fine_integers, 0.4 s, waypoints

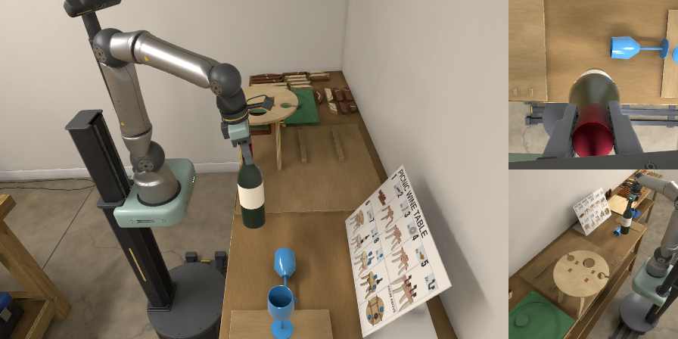R 414 -184 398, 16 1 -99, 11 -99 0, 29. Base. Camera 501 -913 929, -8 78 -62, 100 4 -8
41372,-18391,39831,-31209,-1712,-2532,2933,0,0,0

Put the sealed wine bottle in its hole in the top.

39951,-5139,45492,-30373,-6071,-2421,0,-1,-3,0
